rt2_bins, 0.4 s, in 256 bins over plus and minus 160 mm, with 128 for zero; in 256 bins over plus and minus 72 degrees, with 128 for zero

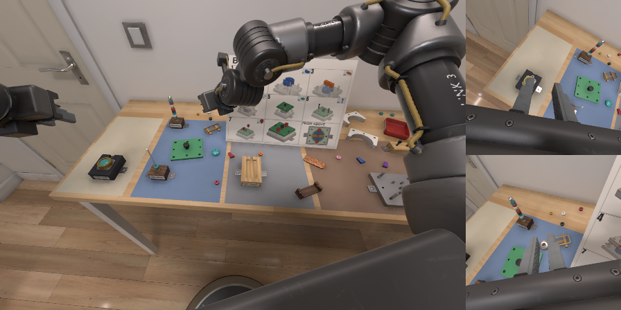R 627 -76 179, 77 25 -59, 31 -95 0, 14. L 521 262 257, 69 -1 -73, 0 -100 1, 30. Base. Head -15 48. Camera 126 -19 490, 64 -17 -75, -25 -97 0

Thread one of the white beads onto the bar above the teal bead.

0 128 127 128 128 128 128 254 128 128 128 128 128 128 186 127 128 142 128 128
